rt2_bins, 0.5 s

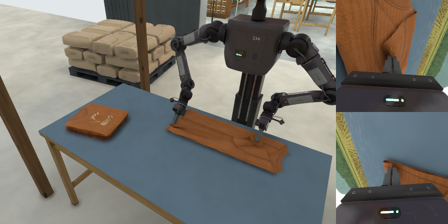R 362 -324 31, 74 1 -68, -68 0 -74, 2. L 235 180 48, 73 0 -68, 68 0 73, 3. Base. Camera 1375 351 962, -67 -48 -57, -57 82 -1

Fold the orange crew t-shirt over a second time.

0 128 128 126 128 128 128 250 127 128 122 129 127 128 255 128 128 128
